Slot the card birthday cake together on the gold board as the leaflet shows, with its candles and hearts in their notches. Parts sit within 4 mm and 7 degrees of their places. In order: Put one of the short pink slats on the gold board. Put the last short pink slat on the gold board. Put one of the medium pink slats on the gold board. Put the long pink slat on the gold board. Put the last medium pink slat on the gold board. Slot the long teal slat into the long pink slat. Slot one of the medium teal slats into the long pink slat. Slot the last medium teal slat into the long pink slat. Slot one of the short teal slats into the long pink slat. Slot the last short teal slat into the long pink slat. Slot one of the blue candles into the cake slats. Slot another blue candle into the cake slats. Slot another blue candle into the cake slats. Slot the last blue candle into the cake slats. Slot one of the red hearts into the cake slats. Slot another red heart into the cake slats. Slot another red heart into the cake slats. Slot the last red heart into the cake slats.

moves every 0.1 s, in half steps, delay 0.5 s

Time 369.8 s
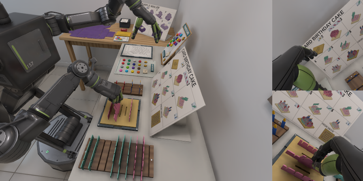C544 R478626357510599504599490491000t515541624i523552625m507552625r490542556l478541551e416594289 L512572411500600500402500521096t515512623i521394624m504394625r487393622l472396602e457566470

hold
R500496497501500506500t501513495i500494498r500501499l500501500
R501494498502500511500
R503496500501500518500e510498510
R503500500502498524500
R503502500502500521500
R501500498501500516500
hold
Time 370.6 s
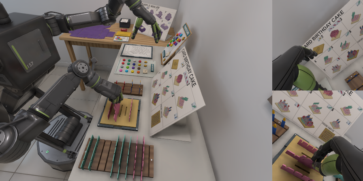C544 R479626357507600505599493491000t515541624i524552625m507553625r490542556l478541551e416594289 L512572411500600500402500521096t515512623i521394624m504394625r487393622l472396602e457566471

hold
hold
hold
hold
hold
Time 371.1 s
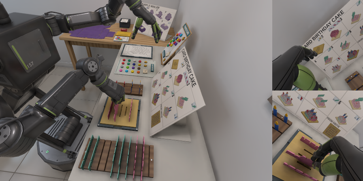C544 R479626357490599506599510492000t515541624i525552625m507553625r490543556l478542551e419592292 L512572411500600500402500521096t515512623i521394624m504394625r487393622l472396602e457566471

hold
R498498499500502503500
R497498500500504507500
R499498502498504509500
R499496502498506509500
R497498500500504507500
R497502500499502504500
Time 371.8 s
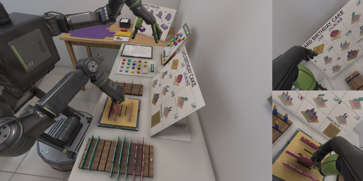C544 R479626357490599506599510492000t515541624i525552625m507553625r490543556l478542551e419592292 L512572411500600500402500521096t515512623i521394624m504394625r487393622l472396602e457566470

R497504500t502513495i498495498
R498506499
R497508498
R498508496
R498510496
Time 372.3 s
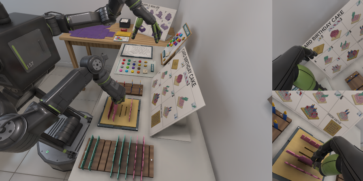C544 R479626357483598506598518487000t515541624i525552625m507553625r490543556l478542551e421591294 L513572411500600500402500521096t515512623i521394624m504394625r487393622l472396602e457566470

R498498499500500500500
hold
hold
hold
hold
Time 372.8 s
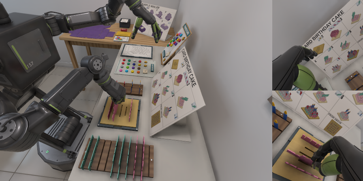C544 R479626357483598506598518487000t515541624i524552625m507552625r490543556l478542551e422591295 L512572411500600500402500521096t515512623i521394624m504394625r487393622l472396602e457566471

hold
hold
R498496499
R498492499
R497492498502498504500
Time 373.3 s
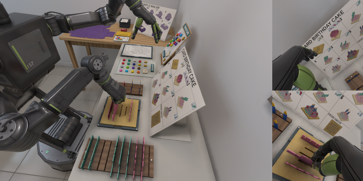C544 R479626357483598506598518487000t515541624i524552625m507552625r490543556l478542551e422591295 L513572411500600500402500521096t515512623i521394624m504394625r487393622l472396602e457566470

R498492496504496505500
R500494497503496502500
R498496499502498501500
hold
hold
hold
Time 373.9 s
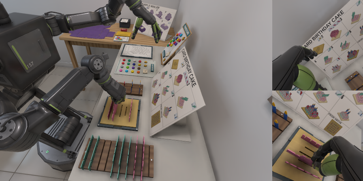C544 R479625357480598506597520488000t515541624i524552625m507552625r490543556l478542551e422590295 L512572411500600500402500521096t515512623i521394624m504394625r487393622l472396602e457566470

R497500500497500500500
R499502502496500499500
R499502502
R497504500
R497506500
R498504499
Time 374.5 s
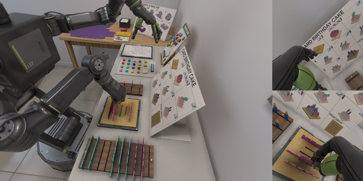C544 R479625357479598507597521490000t515541624i524552625m507552625r490543556l478542551e422590294 L512572411500600500402500521096t515512623i521394624m504394625r487393622l472396602e457566471

R497502498
R497502498
R497502500497500500500
R498504503494500501500
R499504504494500501500
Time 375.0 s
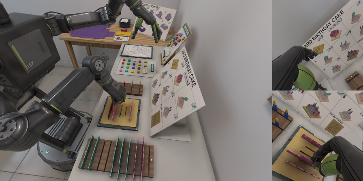C544 R479627357480598505597521489000t515541624i524552625m507552625r490543556l478542551e422590295 L512572411500600500402500521096t515512623i521394624m504394625r487393622l472396602e457566471

R499506504494500501500
R499504504496500499500
R498504503
hold
R497500500499500502500
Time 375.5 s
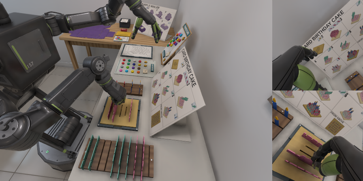C544 R479628357479598503597521489000t515541624i524552625m507552625r490543556l478542551e422591296 L512572411500600500402500521096t515512623i521394624m504394625r487393622l472396602e457566471

hold
R497500500500500500500
hold
Rt502509497i499497499m499495498
Rt501503499i500499500m500498499
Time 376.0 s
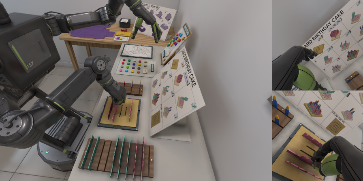C544 R479629358479598500597521488000t515541624i524552625m507552625r490543556l478542551e423591297 L512572411500600500402500521096t515512623i521394624m504394625r487393622l472396602e457566471

Rt500499500i500501500m500501500
Rt500497500i500503500m500503500
Rt500496500i500505500m500505500
hold
Ri500504500m500504500r500499501l500499501
Rr500499502l500500503
Rt500499500r500498506l501498505
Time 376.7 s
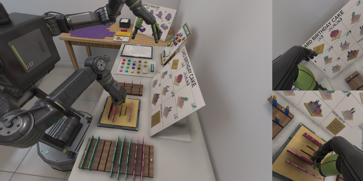C544 R479629358479598500597521488000t515539624i524553625m507553625r490543556l478542551e424590297 L512572411500600500402500521096t515512623i521394624m504394625r487393622l472396602e457566470

Rr500499504l501499503
Rt500498500l501498505
Rt500499500r500500502
hold
Rr500500502l500500502
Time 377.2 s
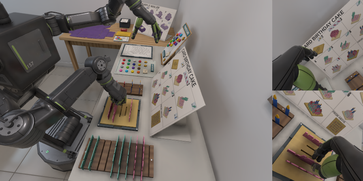C544 R479629358479598500597521488008t515536624i524559625m507559625r490542557l478541553e424591297 L512572411500600500402500521096t515512623i521394624m504394625r487393622l472396602e457566471

Rr500500502
Rr500500502
Rr500500502
R498492499r500500502
R501474496
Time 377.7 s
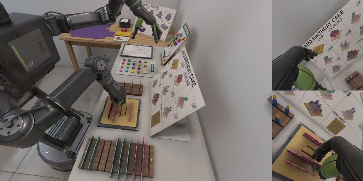C544 R479629358479598500597521488010t515535624i524559625m507559625r490541562l479539558e423591297 L512572411500600500402500521096t515512623i521394624m504394625r487393622l472396602e457566471

R507464483500500497500
R522470454499500492500
R535484429499498487500
R543492415501498486500
R545496409501498486500
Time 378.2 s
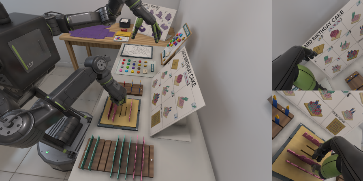C544 R479628358479598500597521488010t515535624i524559625m507559625r490541566l478539560e424590297 L512572411500600500402500521096t515512623i521394624m504394625r487393622l472396602e457566471

R545498409499498487500
R546498410499498484500
R545498412499498484500
R545498412499500484500
R546498410499500484500
